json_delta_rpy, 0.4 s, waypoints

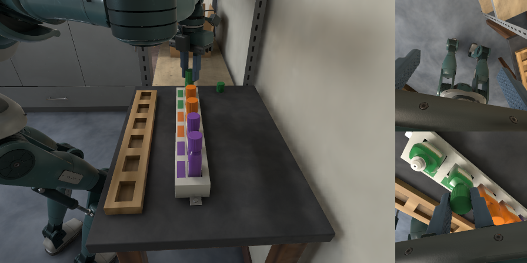R 324 -420 137, 0 0 -100, -1 -100 0, 26. L 398 124 439, 0 0 -100, 0 -100 0, 110. Base. Camera -197 -791 420, 67 44 -60, 56 -83 3

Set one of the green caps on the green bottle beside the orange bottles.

{"right": {"position": {"x": -0.9, "y": 0.3, "z": -11.3}, "rotation": {"roll": 0.0, "pitch": -0.1, "yaw": 0.0}, "grip": 0.16}, "left": {"position": {"x": -0.2, "y": 0.1, "z": -0.1}}}
